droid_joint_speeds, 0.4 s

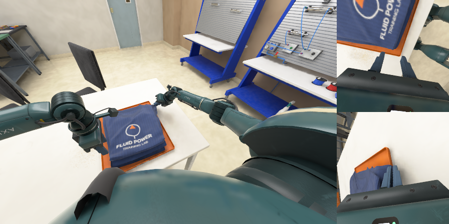R joints 52 27 -55 46 -91 40 4, 678 -209 38, 53 48 -70, 0 -83 -56, 4. L joints 89 35 -96 114 -94 84 -10, 392 102 179, 1 0 -100, -100 -1 -1, 44. Torso joints 402. Base. Camera 102 -34 581, 62 -30 -72, -43 -90 0

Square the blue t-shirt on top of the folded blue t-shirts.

[0.01, 0.00, 0.00, -0.01, 0.00, 0.00, 0.00, 1.00, 0.00, 0.00, 0.00, 0.00, 0.00, 0.00, 0.00, 0.60, 0.000, 0.000, 0.000, 0.000]
